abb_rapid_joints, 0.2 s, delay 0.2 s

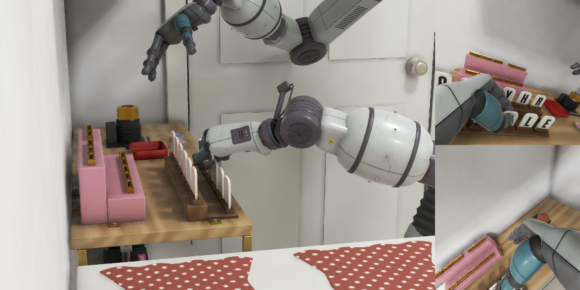R joints 44 44 -29 120 44 -81 107, 676 -154 261, 20 73 -65, 70 -57 -43, 119, tips 21 -14 152, 30 130 154, 6 130 155. L joints 8 13 -9 115 35 -47 38, 600 56 69, 21 -77 -61, -97 -21 -7, 1, tips 22 -47 153, 30 -67 154, 6 -70 154. Torso joints 538. Base. Camera 791 1537 482, -13 -96 -25, -99 14 -1
T_ROB_R: MoveAbsJ [44.4,43.5,-28.6,120.4,44.2,-81.2,107.2], vmax, fine, tool0;
T_ROB_R: g_MoveTo 119.0;
T_ROB_R: Set_thumb [21.3,-13.6,151.9];
T_ROB_R: Set_index [29.9,129.6,153.6];
T_ROB_R: Set_middle [5.7,130.3,154.5];
T_ROB_L: MoveAbsJ [8.0,12.7,-9.1,115.5,34.9,-47.1,37.8], vmax, fine, tool0;
T_ROB_L: g_MoveTo 1.2;
T_ROB_L: Set_thumb [21.7,-46.8,152.8];
T_ROB_L: Set_index [29.9,-67.2,154.2];
T_ROB_L: Set_middle [5.7,-69.6,154.1];
Set_torso [537.6];
Set_base [0.0,0.0,0.0];

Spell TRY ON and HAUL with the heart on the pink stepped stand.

T_ROB_R: Set_thumb [21.2,-13.5,151.9];
T_ROB_R: Set_index [30.0,129.5,153.6];
T_ROB_L: MoveAbsJ [9.1,12.4,-8.5,118.6,33.7,-51.0,40.1], vmax, fine, tool0;
T_ROB_L: g_MoveTo 0.0;
T_ROB_L: Set_thumb [22.5,-58.8,148.7];
T_ROB_L: Set_index [29.4,-59.8,151.4];
T_ROB_L: Set_middle [6.1,-65.2,152.3];
